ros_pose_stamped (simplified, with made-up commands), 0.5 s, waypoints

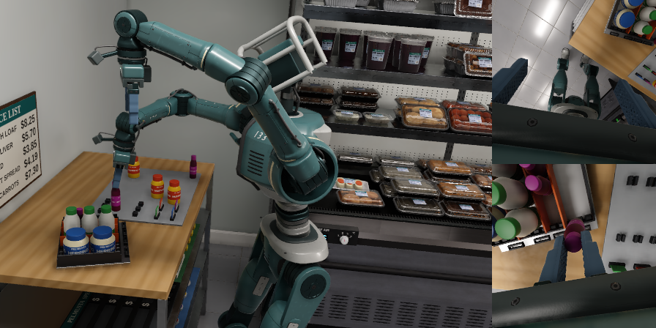R 504 -246 180, 19 -2 -98, -5 -100 1, 19. L 481 124 520, 0 0 -100, 0 -100 0, 110. Base. Camera 573 1338 850, -29 -89 -35, -96 28 7
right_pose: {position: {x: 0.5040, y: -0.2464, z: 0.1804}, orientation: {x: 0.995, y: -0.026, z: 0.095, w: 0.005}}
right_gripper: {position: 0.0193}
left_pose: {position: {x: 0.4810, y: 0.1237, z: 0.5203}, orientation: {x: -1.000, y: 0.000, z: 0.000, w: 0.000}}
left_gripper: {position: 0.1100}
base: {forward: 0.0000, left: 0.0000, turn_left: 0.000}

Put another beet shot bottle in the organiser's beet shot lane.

right_pose: {position: {x: 0.5436, y: -0.2022, z: 0.1732}, orientation: {x: 0.995, y: -0.008, z: 0.100, w: 0.003}}
right_gripper: {position: 0.0135}
left_pose: {position: {x: 0.4809, y: 0.1239, z: 0.5202}, orientation: {x: -1.000, y: 0.000, z: 0.000, w: 0.000}}
base: {forward: -0.0001, left: 0.0000, turn_left: 0.000}
